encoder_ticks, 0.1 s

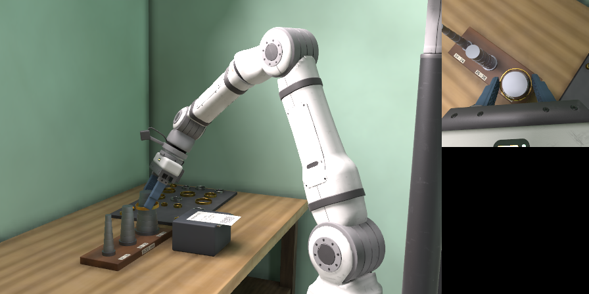R joints 28 19 106 38 50 88, 581 -155 100, 38 33 -87, 66 -75 0, 58. Torso joints 359. Base. Camera -77 1003 465, 36 -92 -17, -93 -37 2
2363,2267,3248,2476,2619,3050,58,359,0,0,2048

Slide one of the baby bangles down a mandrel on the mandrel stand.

2362,2290,3271,2501,2582,3012,51,359,0,0,2048
